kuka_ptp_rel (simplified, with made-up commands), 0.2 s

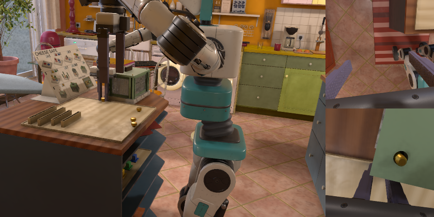R joints 98 33 -120 66 -73 69 123, 577 -274 884, 0 0 -100, -100 8 0, 24. L joints 151 76 -114 115 -61 115 -137, 310 370 1170, 0 0 -100, 0 -100 0, 128. Torso joints 391. Base. Camera 38 1182 1356, 14 -94 -32, -98 -16 5

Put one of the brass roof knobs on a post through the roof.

R: PTP_REL {A1 0.77, A2 0.26, A3 0.15, A4 0.45, A5 0.12, A6 0.68, A7 0.13}
R: GRIP(14.5)
L: PTP_REL {A1 0.03, A2 0.05, A3 0.01, A4 0.04, A5 0.00, A6 0.03, A7 0.01}
